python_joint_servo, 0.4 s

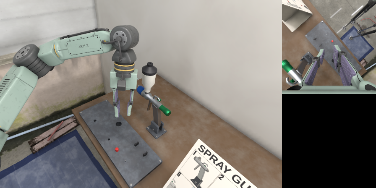R joints -53 106 69 96 -125 -105 -108, 664 -33 1036, -17 -22 -96, -81 58 1, 27. Torso joints 616. Base. Camera 479 -380 1466, 45 60 -67, 83 -56 5
arm.servo_j([-0.918, 1.846, 1.197, 1.668, -2.184, -1.838, -1.891])
arm.gripper.move(0.027)
torso.move(0.616)
base.move(0.000, 0.000, 0.000)

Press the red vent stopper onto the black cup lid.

arm.servo_j([-0.901, 1.765, 1.384, 1.795, -2.175, -1.772, -1.473])
